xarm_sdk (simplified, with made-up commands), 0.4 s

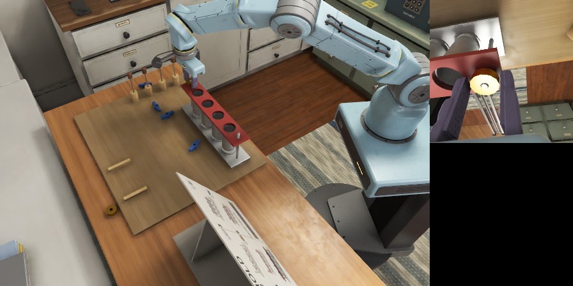R 675 -188 997, 0 0 -100, 51 -86 0, 36. Camera 640 693 1703, -4 -64 -76, -100 8 -2
arm.set_servo_cartesian([675.1, -187.6, 997.1, 179.7, -0.2, 30.7])
arm.set_gripper_position(424)

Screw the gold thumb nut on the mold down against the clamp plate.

arm.set_servo_cartesian([682.7, -176.3, 997.6, 179.9, 0.2, 82.7])
